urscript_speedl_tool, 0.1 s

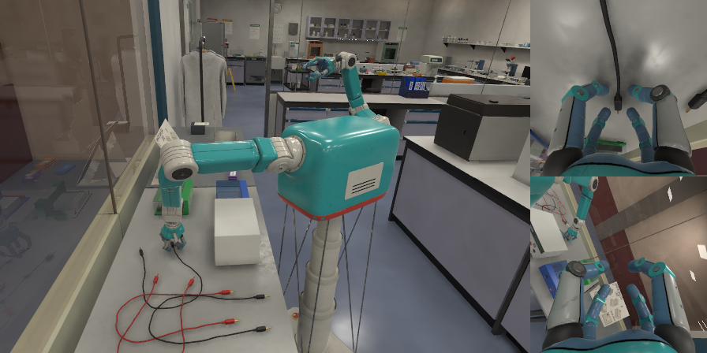R 196 161 1497, -86 21 -47, -51 -32 80, 39, tips 0 -27 123, 26 0 123, 0 26 123, -26 0 123. L -327 795 1076, -13 95 28, -33 22 -92, 38, tips 0 25 123, 26 0 123, 0 -26 123, -26 0 123. Base. Camera 813, 2 41 91, 100 -5 0

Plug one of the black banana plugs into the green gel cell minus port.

speedl(in_tool([0.000, 0.000, 0.000, 0.00, 0.00, 0.00]), a=5) # right
rq_move(174) # right
set_thumb([0.000, 0.000, 0.000]) # right
set_index([0.000, 0.000, 0.000]) # right
set_middle([0.000, 0.000, 0.000]) # right
set_ring([0.000, 0.000, 0.000]) # right
speedl(in_tool([0.002, -0.007, 0.012, 0.01, 0.02, 0.09]), a=5) # left
rq_move(195) # left
set_thumb([0.000, 0.000, 0.000]) # left
set_index([-0.010, 0.000, 0.000]) # left
set_middle([0.000, 0.010, 0.000]) # left
set_ring([0.010, 0.000, 0.000]) # left
set_base([0.000, 0.000, 0.00])
